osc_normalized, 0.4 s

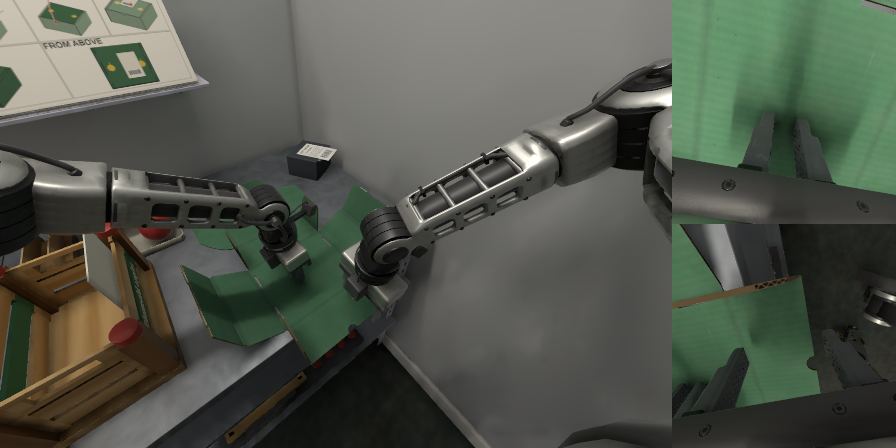R 357 -117 41, 11 6 -99, -88 -46 -13, 75. L 465 7 16, 6 -12 -99, -89 -46 0, 20. Base. Head -11 45. Camera 119 -16 498, 70 -14 -70, -20 -98 0

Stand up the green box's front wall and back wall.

[0.002, 0.017, -0.105, 0.029, -0.066, -0.023, -0.36, 0.000, 0.000, 0.000, 0.000, 0.000, 0.000, 0.63, 0.000, 0.000, 0.000, 0.000, 0.000]
